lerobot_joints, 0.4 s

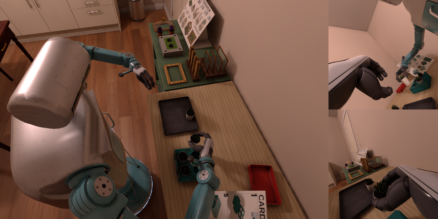R joints 45 58 -56 105 110 -26 8, 482 -131 138, -14 80 -58, 95 27 15, 39, tips 15 18 124, 21 69 125, 4 74 126. L joints 14 74 -28 111 -8 48 71, 391 204 203, 21 -79 -58, -15 55 -82, 30, tips 15 -25 124, 21 -69 126, 4 -69 125. Torso joints 315. Base. Camera 220 -385 917, 21 50 -84, 91 -42 -2
{"right_j1.pos": 45.4, "right_j2.pos": 57.8, "right_j3.pos": -56.3, "right_j4.pos": 104.8, "right_j5.pos": 109.7, "right_j6.pos": -25.6, "right_j7.pos": 8.1, "right_grip.pos": 40, "right_thumb_x.pos": 15.1, "right_thumb_y.pos": 18.3, "right_thumb_z.pos": 124.2, "right_index_x.pos": 21.4, "right_index_y.pos": 69.3, "right_index_z.pos": 124.9, "right_middle_x.pos": 4.3, "right_middle_y.pos": 74.4, "right_middle_z.pos": 125.7, "left_j1.pos": 13.9, "left_j2.pos": 74.1, "left_j3.pos": -28.1, "left_j4.pos": 111.4, "left_j5.pos": -8.4, "left_j6.pos": 47.8, "left_j7.pos": 71.2, "left_grip.pos": 31, "left_thumb_x.pos": 14.9, "left_thumb_y.pos": -24.8, "left_thumb_z.pos": 124.0, "left_index_x.pos": 21.2, "left_index_y.pos": -69.5, "left_index_z.pos": 125.7, "left_middle_x.pos": 4.2, "left_middle_y.pos": -69.2, "left_middle_z.pos": 125.3, "t1.pos": 315.0, "forward.pos": 0.0, "left.pos": 0.0, "turn_left.pos": 0.0}

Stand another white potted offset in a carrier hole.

{"right_j1.pos": 33.4, "right_j2.pos": 59.9, "right_j3.pos": -45.2, "right_j4.pos": 98.7, "right_j5.pos": 124.7, "right_j6.pos": -33.3, "right_j7.pos": -13.0, "right_grip.pos": 25, "right_thumb_x.pos": 15.6, "right_thumb_y.pos": 31.4, "right_thumb_z.pos": 122.2, "right_index_x.pos": 21.2, "right_index_y.pos": 64.0, "right_index_z.pos": 123.9, "right_middle_x.pos": 4.6, "right_middle_y.pos": 67.0, "right_middle_z.pos": 123.8, "left_j1.pos": 13.9, "left_j2.pos": 74.1, "left_j3.pos": -28.2, "left_j4.pos": 111.3, "left_j5.pos": -8.4, "left_j6.pos": 47.8, "left_j7.pos": 71.2, "left_grip.pos": 31, "left_thumb_x.pos": 15.0, "left_thumb_y.pos": -24.4, "left_thumb_z.pos": 124.1, "left_index_x.pos": 21.2, "left_index_y.pos": -69.5, "left_index_z.pos": 125.7, "left_middle_x.pos": 4.2, "left_middle_y.pos": -69.3, "left_middle_z.pos": 125.2, "t1.pos": 315.1, "forward.pos": -0.1, "left.pos": 0.1, "turn_left.pos": 0.0}
